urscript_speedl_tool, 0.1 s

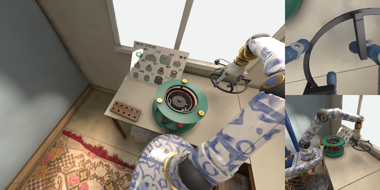R 483 504 430, 1 100 0, 90 -1 43, 68, tips 0 -48 146, 34 18 145, -34 18 145. Base. Camera 1514, 0 83 56, 100 1 0

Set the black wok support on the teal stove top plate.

speedl(in_tool([0.019, -0.269, -0.068, 0.00, 0.00, 0.00]), a=5)
rq_move(160)
set_thumb([0.000, 0.000, 0.000])
set_index([0.000, 0.000, 0.000])
set_middle([0.000, 0.000, 0.000])
set_base([0.000, 0.000, 0.00])
